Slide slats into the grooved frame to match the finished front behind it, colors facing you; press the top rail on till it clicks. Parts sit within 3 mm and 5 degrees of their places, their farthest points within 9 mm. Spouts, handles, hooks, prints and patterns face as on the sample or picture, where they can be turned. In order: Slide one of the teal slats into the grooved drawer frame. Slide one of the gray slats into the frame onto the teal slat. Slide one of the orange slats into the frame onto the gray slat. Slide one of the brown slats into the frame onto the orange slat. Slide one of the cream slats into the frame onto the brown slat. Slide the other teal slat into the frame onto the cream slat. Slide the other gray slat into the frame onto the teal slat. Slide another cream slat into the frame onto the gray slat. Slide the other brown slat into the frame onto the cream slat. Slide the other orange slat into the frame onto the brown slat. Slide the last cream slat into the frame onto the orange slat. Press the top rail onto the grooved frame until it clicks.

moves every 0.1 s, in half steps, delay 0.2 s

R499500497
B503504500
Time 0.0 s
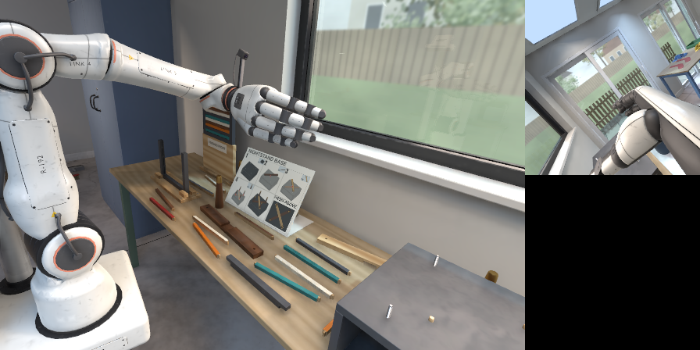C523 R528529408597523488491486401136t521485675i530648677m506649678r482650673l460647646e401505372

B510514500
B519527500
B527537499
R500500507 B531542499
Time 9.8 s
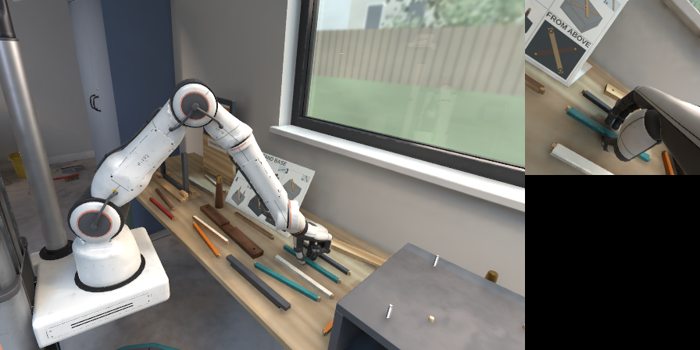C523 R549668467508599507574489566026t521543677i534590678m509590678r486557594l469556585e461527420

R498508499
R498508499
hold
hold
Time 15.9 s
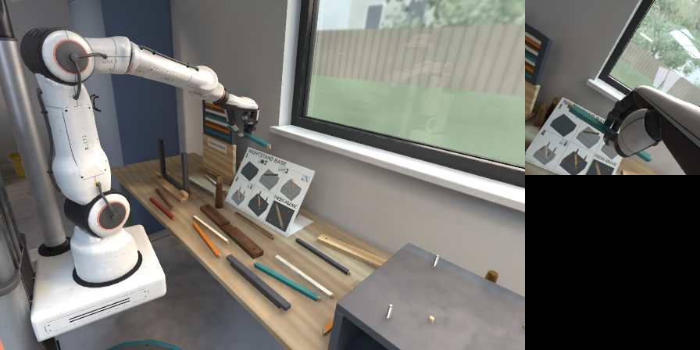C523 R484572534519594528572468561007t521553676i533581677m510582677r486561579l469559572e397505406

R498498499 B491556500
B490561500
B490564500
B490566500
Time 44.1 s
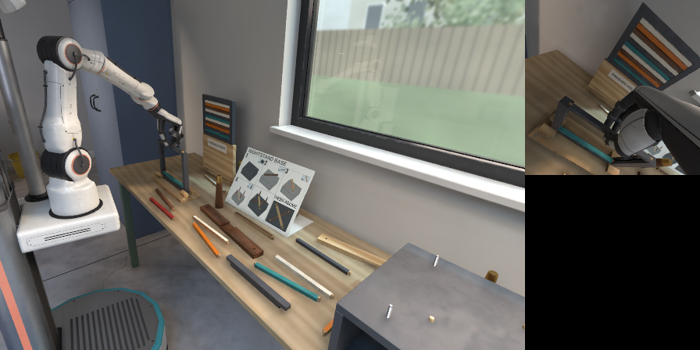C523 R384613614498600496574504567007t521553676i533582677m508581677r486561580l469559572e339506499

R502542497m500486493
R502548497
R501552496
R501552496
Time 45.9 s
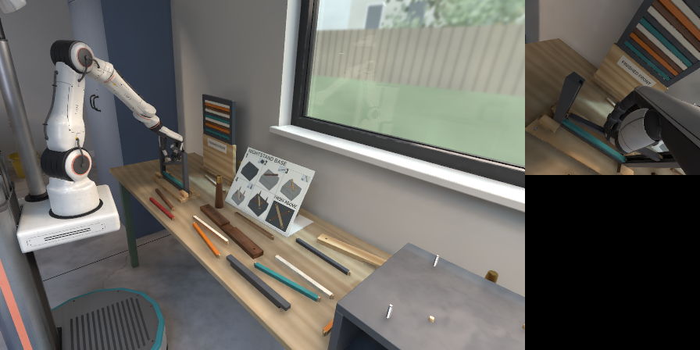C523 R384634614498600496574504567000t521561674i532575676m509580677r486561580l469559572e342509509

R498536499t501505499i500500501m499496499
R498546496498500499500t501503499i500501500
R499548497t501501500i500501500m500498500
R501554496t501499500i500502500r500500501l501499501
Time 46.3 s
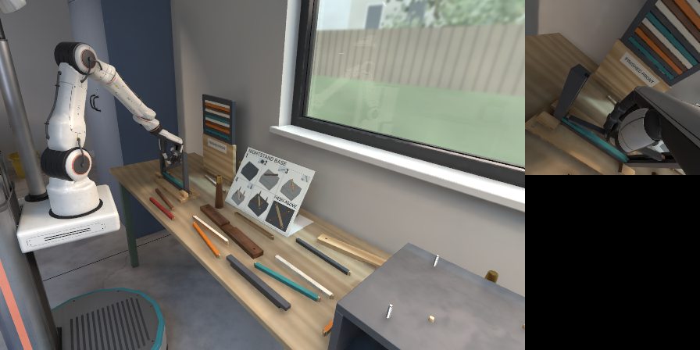C523 R384640615500600494574504567000t521560675i533575677m509579677r486561580l469559572e342510514

R502572494t502498501m500499500r500499503l501499503
R504586491r500498504l501498504
R509590487t503502501i500499500m500496498
R506502502498498499500t503506500i500496499m500494497l500500501
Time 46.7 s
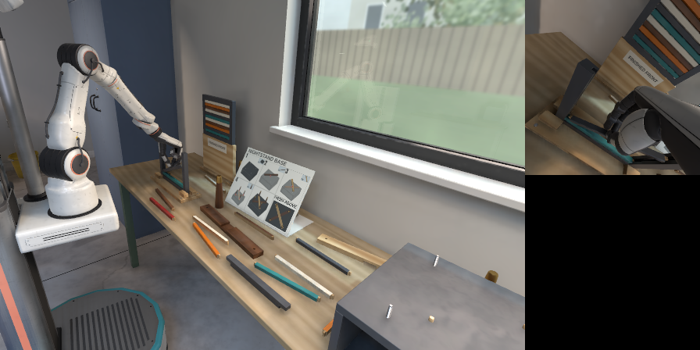C523 R383643616500600495574503567000t519559673i533577677m509580678r486560581l469559573e343511518

Rt503508500m500493497r500501498l500501498
Rt501507499r500501497
Ri499497499r500501497l500501497
Rt500508497m499493497r499501497
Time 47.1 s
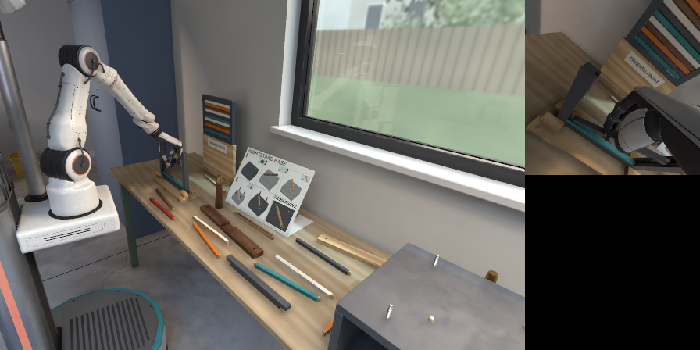C523 R383643617500600494574504567000t522560675i533576677m509579678r486559583l469558575e343512518

R502502497
R501500496
hold
R501498496t500504499i500499500m500497499
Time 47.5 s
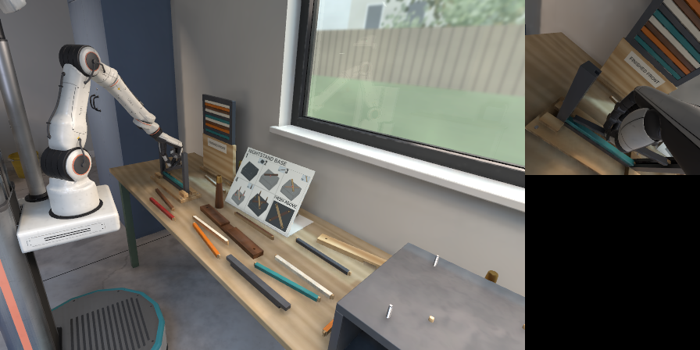C523 R383643617500600494574503567000t522561675i533575677m509579678r485561580l468559572e343512517

R501494496t500499500i500501500m501500500
R501494496m500501500
Rt500498500i500502500m500502500
Rt500497500i500502500m499502500
Rt500496500i500503500m500503500
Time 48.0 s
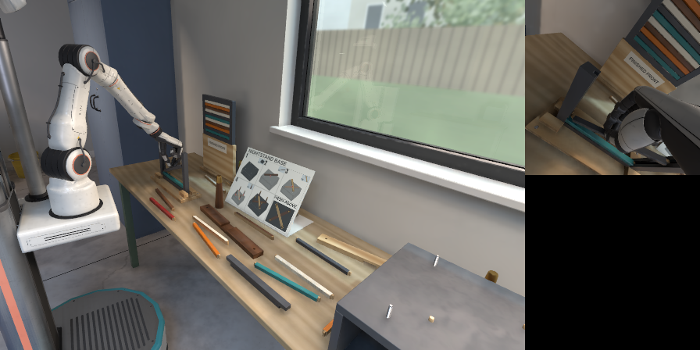C523 R383642617500600494574503567000t522560675i533576677m510580678r485561580l468559572e343511517

R499498497498500499500t500488501i500510501m500508500r500500504l501498505
R499498497496502495500t500485502i501512501m500510500r500498505l501498504
R498500496493502488500i501510501r500497510l501498508
R496502495488502482500t499494501
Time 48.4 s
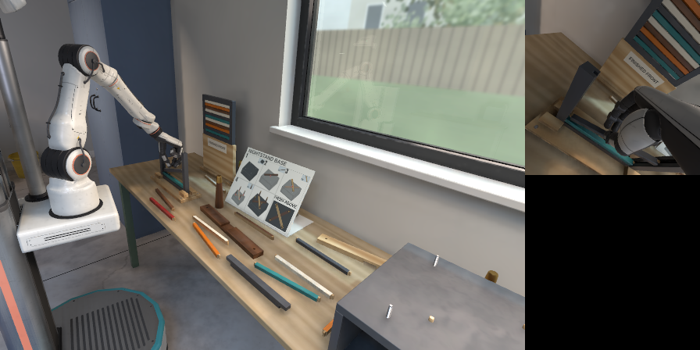C523 R383642617501600494574503567008t522554675i533581677m509585678r485560581l469558574e342511517

R496500495486504478500t500497500i500502500r500501505
R497502493484504474500r500500503l501500502
R497502493484504474500t500499500r500500503l501500502
R496502495485502475500l501500502
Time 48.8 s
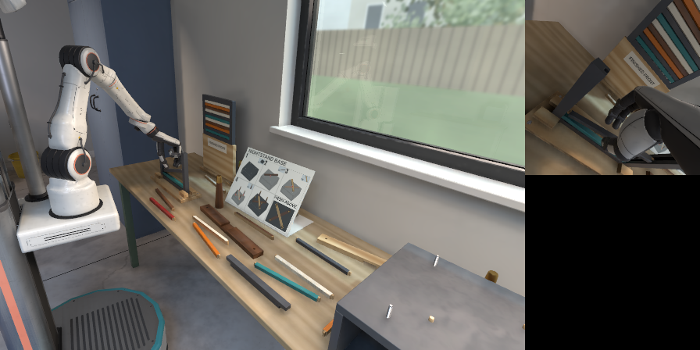C523 R383642616512598486576500565029t521542677i534591678m509592678r486558590l469556581e340513520

R498502496489502481500r500499501l501499502
R499502494492502487500r500499501
R501500496496502492500
R499500497498500496500
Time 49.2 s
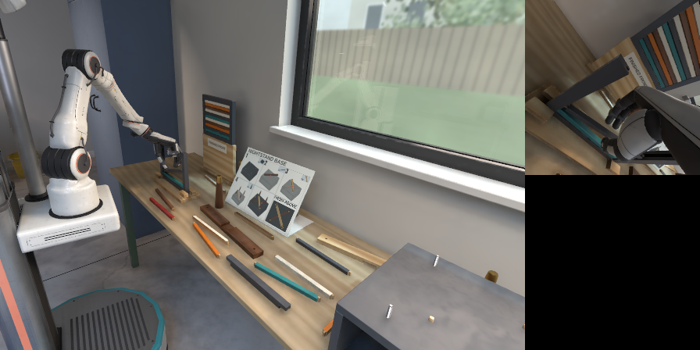C523 R383643614529593476577493564030t521541677i534592678m509592678r486558593l470556584e337516527

hold
hold
hold
hold
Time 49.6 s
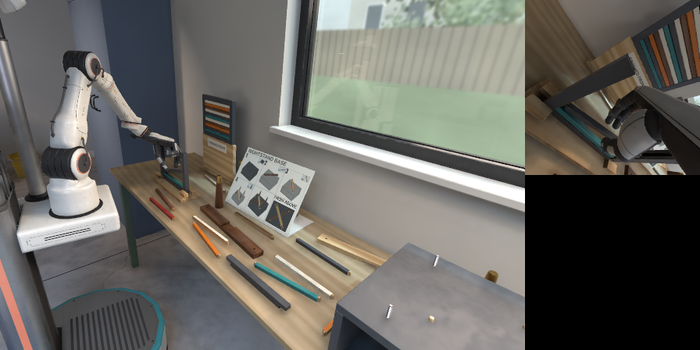C523 R384643614532591473577492564030t521541677i534592678m509592678r486557594l470555585e337517529

hold
R499500497
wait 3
R503504499507498504500
R504512501510496509500
R506514499512496511500
R504514498513496509500
R502508497510498507500
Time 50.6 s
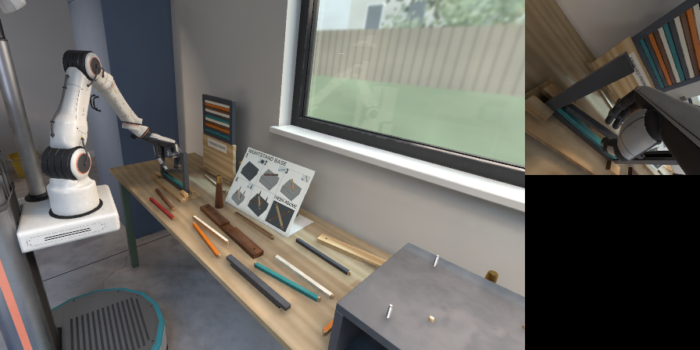C523 R384644615529593477576492565030t521541677i534592678m509592678r486557594l470555585e338516528

hold
hold
hold
Rt500504500i500497500m500497500
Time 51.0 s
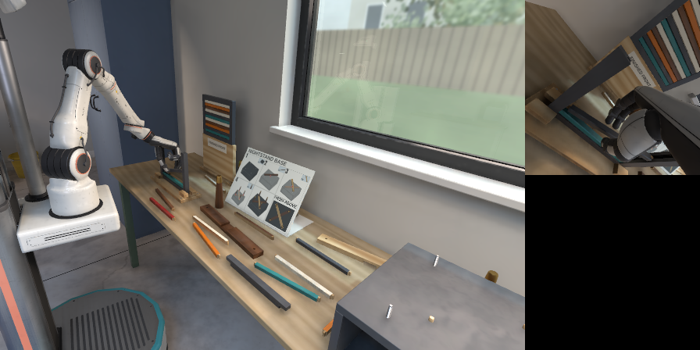C523 R384647615525595484575491565030t521541677i534592678m509592678r486557594l470555585e339515526

Rt500509500i500492500m500491500
Rt500512500i500488500m500488500
R499500497t500509498i499496499m500495498r500500498l500501499
Rt500501500i500498500m500498500r500500499l500501500
Rt501508498i499495499m500495498l500500499
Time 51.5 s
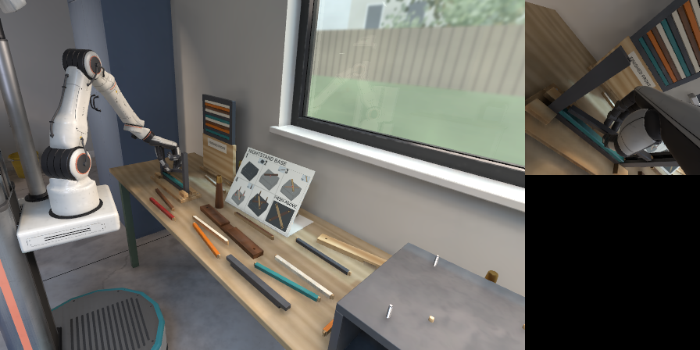C523 R384647615525595484575491565011t522550677i534582678m509583679r486557594l470555585e339515526

Rt502519494i498489497m499488496r500501497l501500497
Rt503531488i497484494m499484493r500500496
Rt503529488r500500496l501501496
Rt503525490i498487495m499487494r500500496l501501496
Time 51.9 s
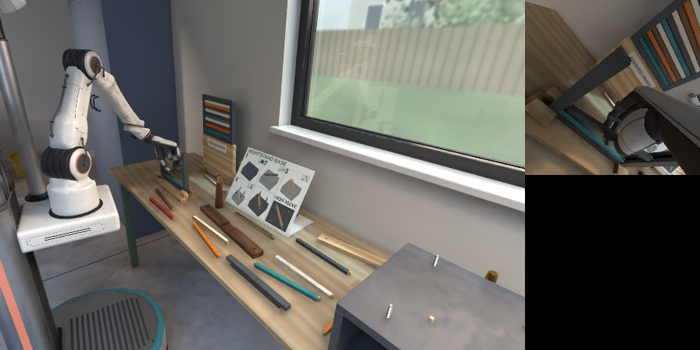C523 R384647615525595484575491565008t521552676i533581678m509582678r486557591l470556582e339515526

Rt502522492i498489496m499488495r500501496
Rt502521493m499489495r500501496l500501497
Rt502520493i498490496r500501496l500501497
Rt502519493m499490495r500501496l500501497
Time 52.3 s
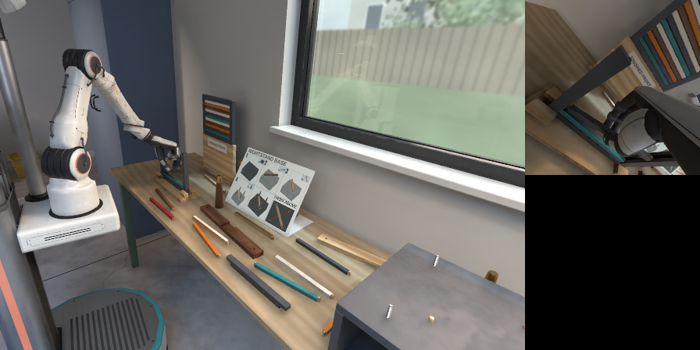C523 R384647615525595484575491565008t522552676i533581678m510582678r486557586l470557578e339515526

Rt502518494i499491497r500501496l500501497
Rm499490496r499501497
Rt502519494r499502498l500501498
hold
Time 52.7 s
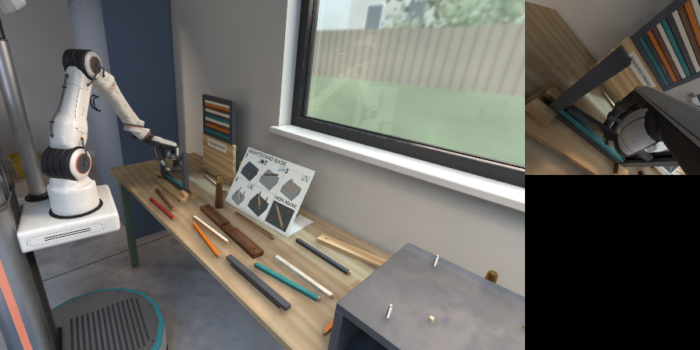C523 R384647615525595484575491565008t522552676i534581678m509581678r486559581l469558574e339515526

hold
R499498497499500502500t501517494m499491496r500502499
R498496496498502503500i498492497
Rt501516495
R497496498499498502500
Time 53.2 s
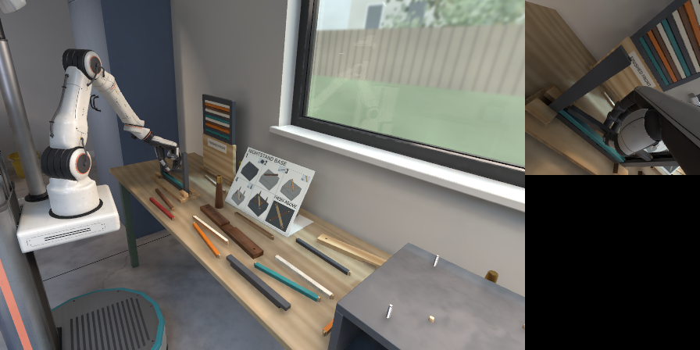C523 R384647615525595483575492565008t522552676i534581678m509582678r486560580l469559572e339515526

hold
hold
R498498496
R496498495
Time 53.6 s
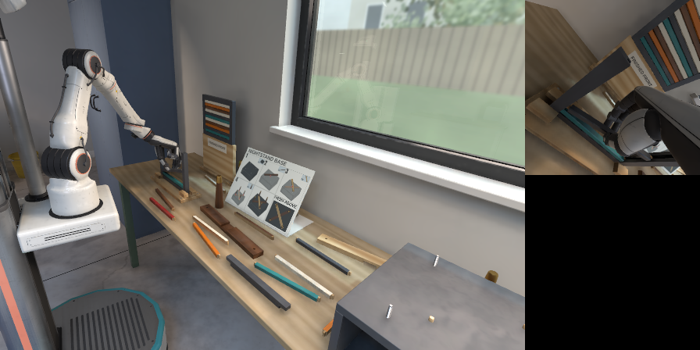C523 R384646615523596482575494566008t521552676i534581678m509582678r486561579l469559572e339515525

R494498494502498501500
R493498496
R493498496
hold
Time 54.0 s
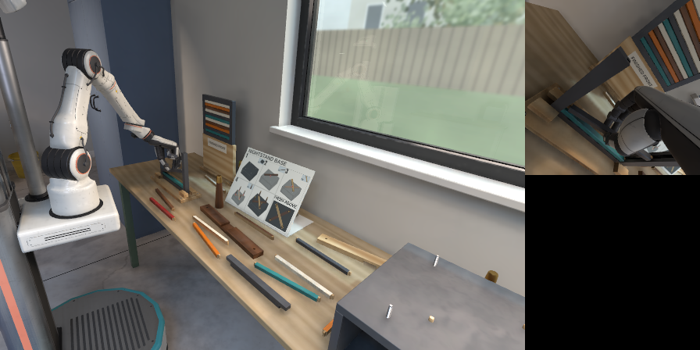C523 R383646615523596483575494566008t521553676i534582678m509583678r486561579l469559572e339515525

R497498498t502515495i498489497m499489495
R498498499
R498498499500502500500
R500498500
R498498499t501514495i498491496
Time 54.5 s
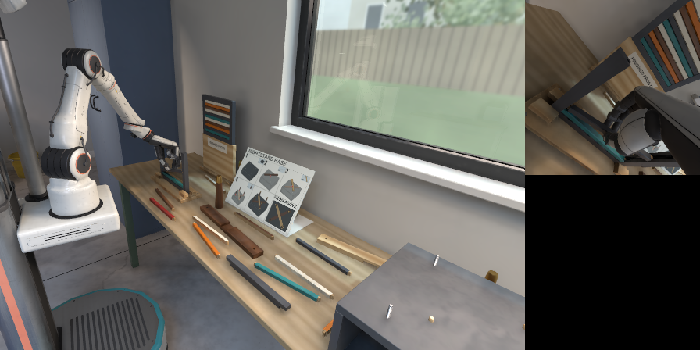C523 R383646615523596483575494566008t522553676i534582679m509583678r486561579l469559572e339515525

Rm499490496
R498500496t502514495i499492497m499491496
Rt502516495i499491497m499490496
Rt502519494i498489497m500488495
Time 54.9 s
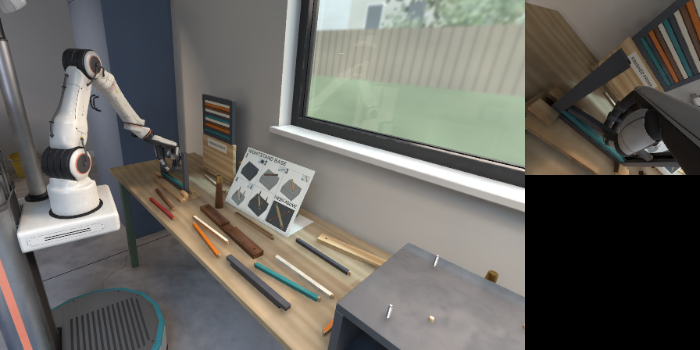C523 R383646615523596483575494566008t521552676i533582678m509582678r486561579l469559572e339515525

Rt502520493i498489496m500488494
Rt502519493
R499500497502500501500t502518494
R502502497505500503500m499489495
R503508495508500506500
R503512495510500509500
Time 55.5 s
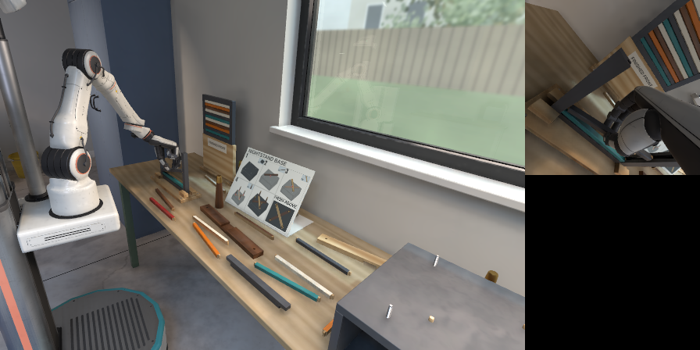C523 R383647615523596483575494566008t521552676i534581678m509582678r486561579l469559572e339515525

R503514495514500512500
R503514495515500513500
R504516493515500513500
R503516495515500513500
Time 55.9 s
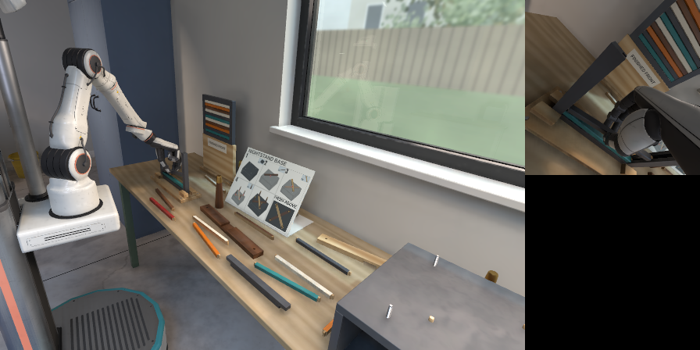C523 R383649615517598491575493565008t521552676i534581678m509582678r486561579l469559572e340514524

R503516495514500512500
R502514494512500511500t502518494i498491497
R501514496508500506500
R499510497
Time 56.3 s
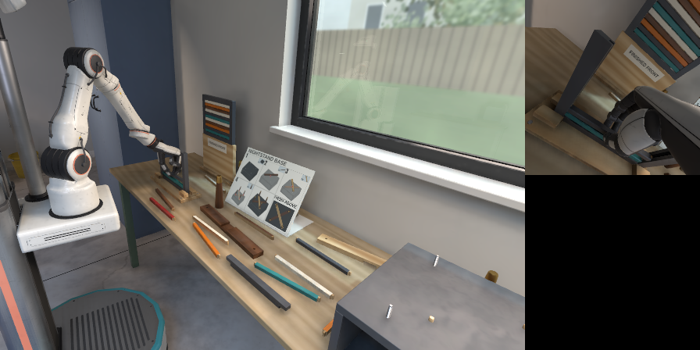C523 R384654615507600501576493565008t521552676i534581678m509582678r486561579l469559572e343514522

hold
hold
R499500497t502514496i499493498m499492497
R499498497t501505499i500497499m500497499
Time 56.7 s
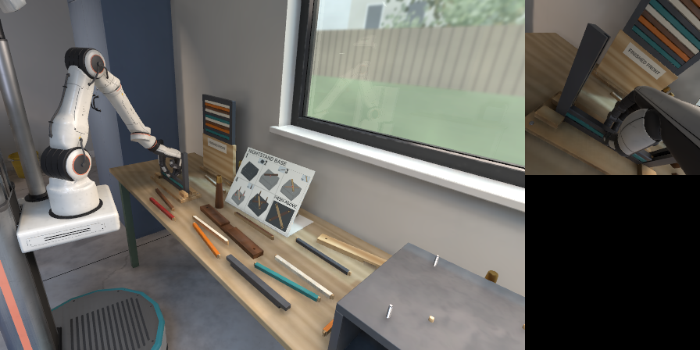C523 R384655615505600505576493564008t521552676i533581678m509582678r486561579l469559572e344514523

Rt500499500i500501500m500501500
R499496497t500499500
R499490497t500498500i500502500m500502500
R501480498t500498500i500502500m500502500
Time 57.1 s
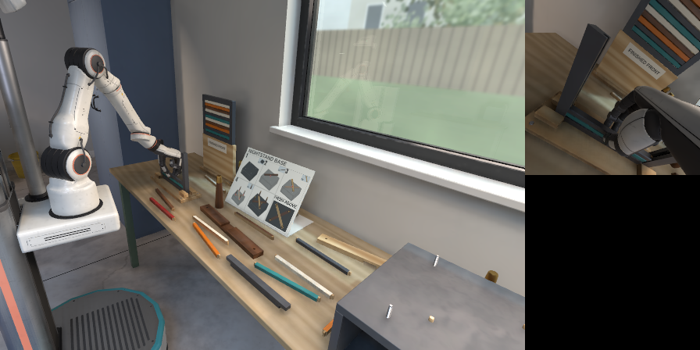C523 R384655615505600505576493564010t521551677i534582678m509583678r486561579l469559572e344514522

R501462498t500495500i500505500m500505500r500499502l500499502
R501446498t500494500i500506500m500506500
R504424493r500497508l501497507
R511408488r500498505l501499504
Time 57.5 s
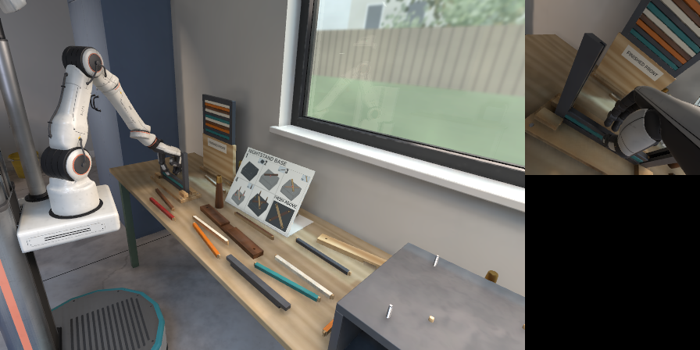C523 R384651615505600505576493564017t521548677i534585678m509586678r486561580l469559573e343512519

R521400480r500498509l501498507
R530400474500500500500r500499507l501499506
R538406465r500499506l501499505
R546410456
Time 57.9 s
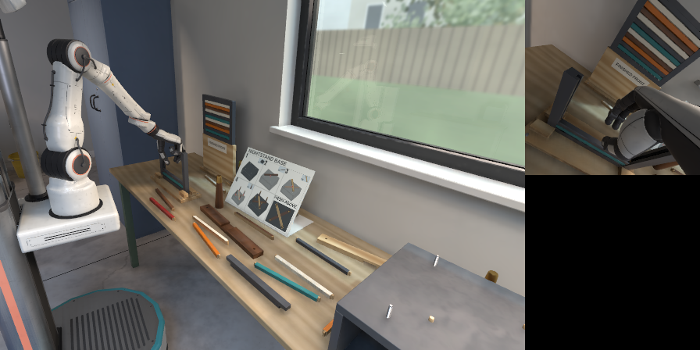C523 R386633613505600505576493564025t521543677i534590678m509590678r486558588l469556579e340507505

R555418448500500500500
R561428442501500498500l500500501
R565438436
R569444431499500497500
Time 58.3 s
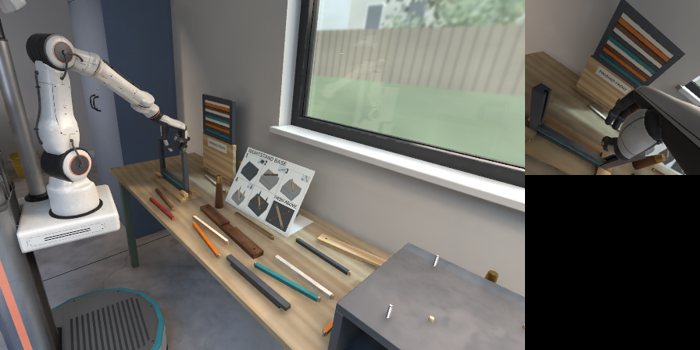C523 R395614604505600506576493565026t521543677i534590678m509590678r486557594l470555584e336505489

R571452427
R570460424
R573468421499500497500
R572474418
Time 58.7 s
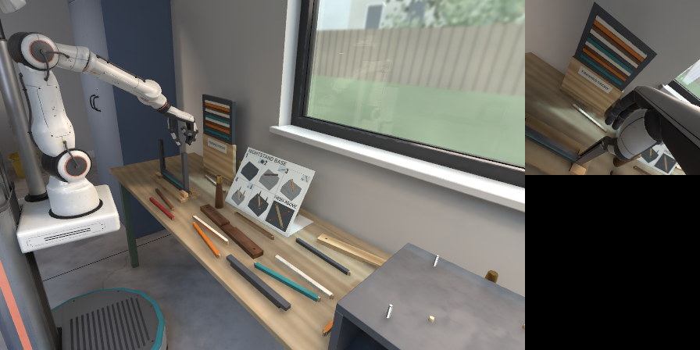C523 R410601590505600507576491565026t521543677i534590678m509590678r486557594l469555585e331505479

R570480414502502494500
R568486413503504492500
R563494410503506488500
R560500408505506486500
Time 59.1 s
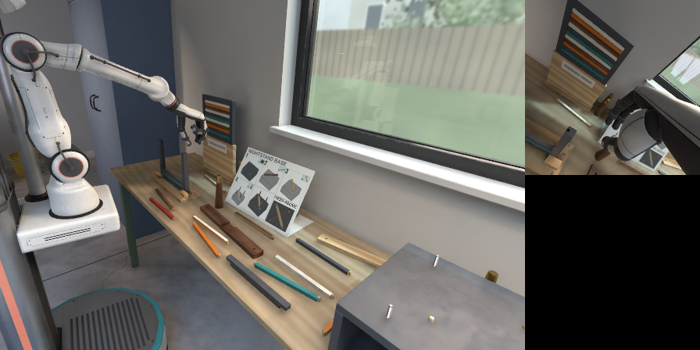C523 R425595573507599509576489565026t521543677i534590678m509590678r486557594l469555585e325506476

R550510411503506485500
R543518415502506487500
R535526420501506488500
R530532424498506489500
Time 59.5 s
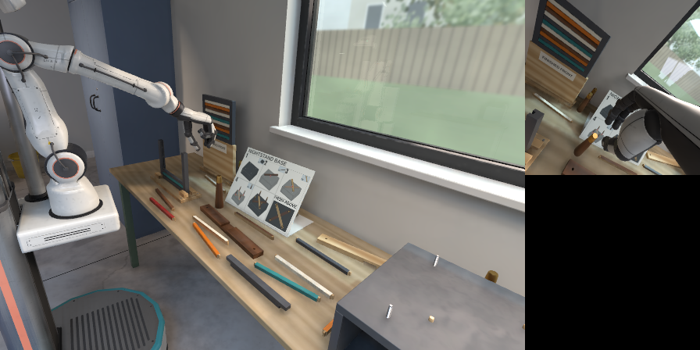C523 R438595554516598513577479561026t521543677i534590678m509590678r486557594l469555585e319507477

R526538426497506491500
R525548420497506493500
R524558415496506495500
R521566415494506498500
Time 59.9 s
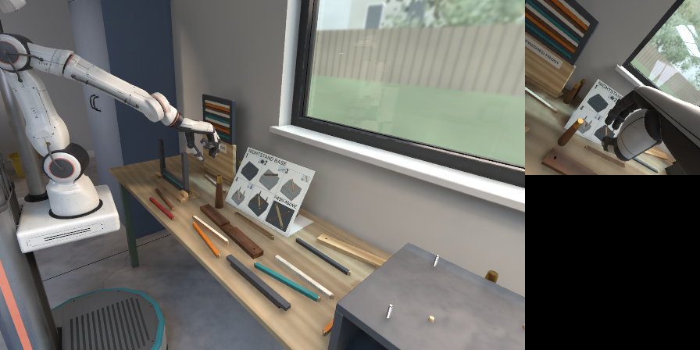C523 R446601538524596513577473558026t521543677i534590678m509590678r486557594l469555585e317507480

R517570417492506504500
R512574421493506507500
R509580426495504511500
R503584432497502512500
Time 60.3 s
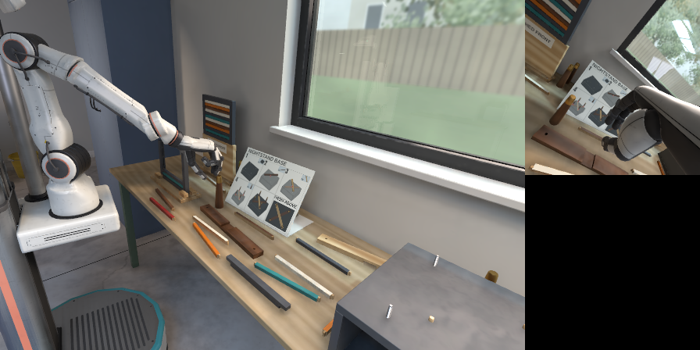C523 R450615520525596510579474555026t521543677i534590678m509590678r486557594l469555585e324506484

R500584435497502512500
R495586439498502511500
R493584442499500509500
R492576451500500507500
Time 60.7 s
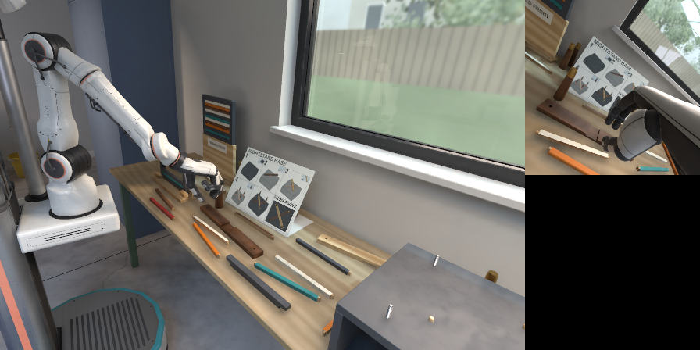C523 R451633504517598508582482554026t521543677i534590678m509590678r486557594l469555585e341505484

R492562461499500504500
R492542476
R495526487
R497510493
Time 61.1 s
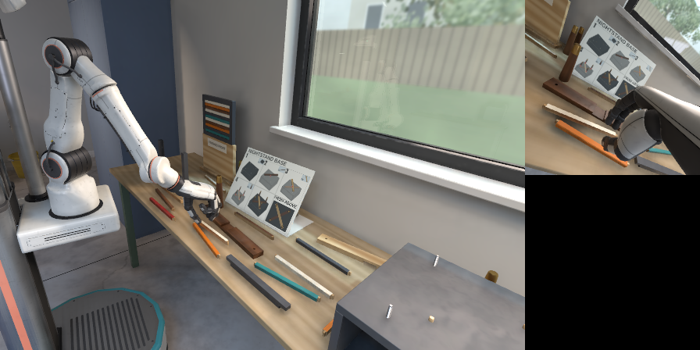C523 R449649493511599509583486554026t521543677i534590678m509590678r486557594l469555585e357508479

hold
hold
hold
hold
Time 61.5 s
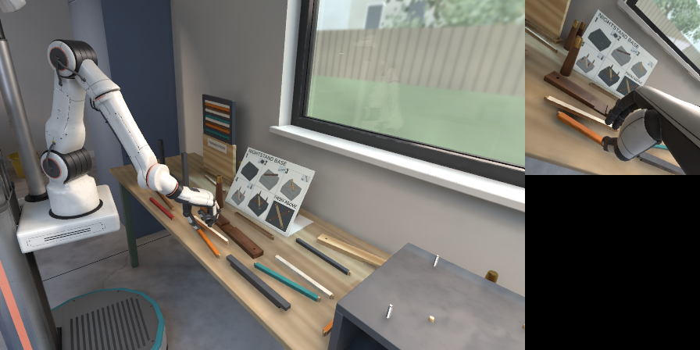C523 R449653491512599508583486554026t521543677i534590678m509590678r486557594l469555585e361509478

hold
R499500502
R498500503
hold
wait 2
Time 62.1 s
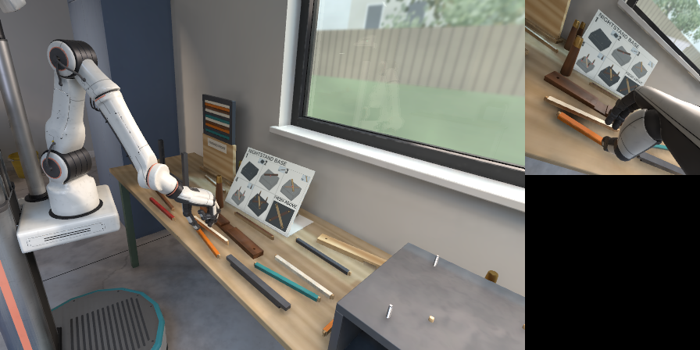C523 R449653492511599508583486554026t521543677i534590678m509590678r486557594l469555585e360509478

R502508501
R503520502499502502500
R507538507498502503500
R511552512497504505500
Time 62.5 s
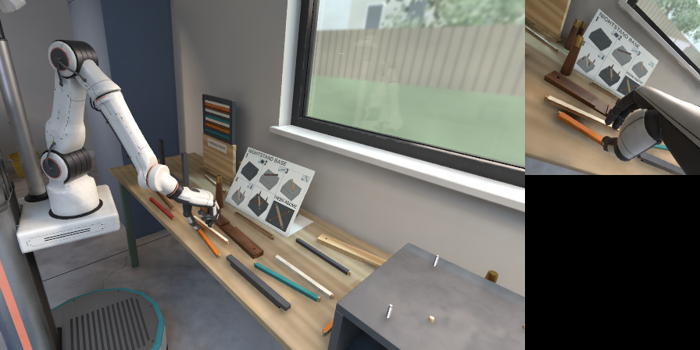C523 R449654492511599508583486553026t521543677i534590678m509590678r486557594l469555585e361509478

R508556510
R504550505
R502536501
R498522499
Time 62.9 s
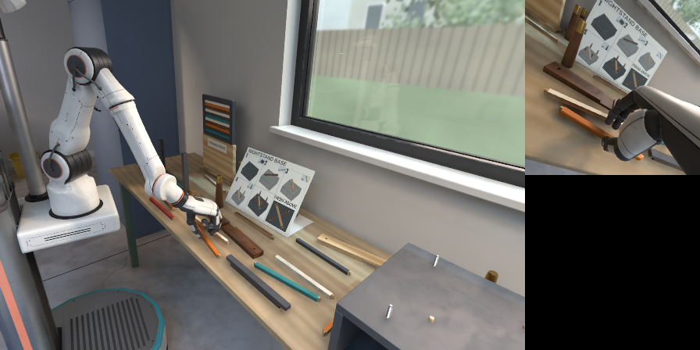C523 R451666494508599506585490552026t521543677i534590678m509590678r486557594l469555585e372513478

R497508501500500500500
Rt500499500
hold
R497506501t501498501
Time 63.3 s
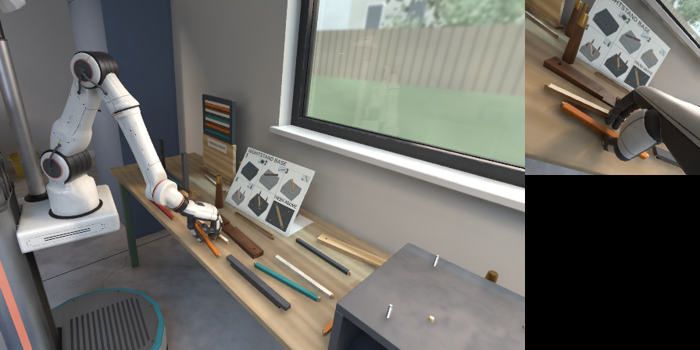C523 R451669494508599506585490552025t521544676i534590678m509590678r486557594l469555585e377516477

Rt500500501i500497500m500496500
R496508499t500506501i500491500m500491500
R496510499t500502499i500498499m500498499
Rt502516496i499493498m499493497r500501497l501501498
Rt503529490i498487495m499487494r500500496l501501496
